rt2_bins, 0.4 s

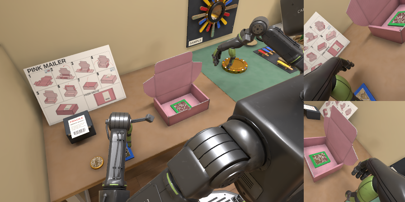R 516 -208 199, -8 13 -99, 85 53 0, 42, tips 15 18 125, 21 75 125, 4 75 125, -12 76 122, -28 78 110. L 431 324 86, 1 4 -100, -97 23 0, 96, tips 15 12 123, 21 -105 124, 4 -106 125, -13 -107 122, -28 -104 102. Base. Camera -115 400 786, 67 -25 -70, -41 -91 -8

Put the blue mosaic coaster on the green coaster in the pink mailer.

0 128 128 128 128 128 128 144 128 128 128 128 128 128 128 128 128 128 128 128 128 128 128 111 163 121 129 127 163 0 128 128 128 128 128 128 128 128 128 128 128 128 128 128 128 128 128 128
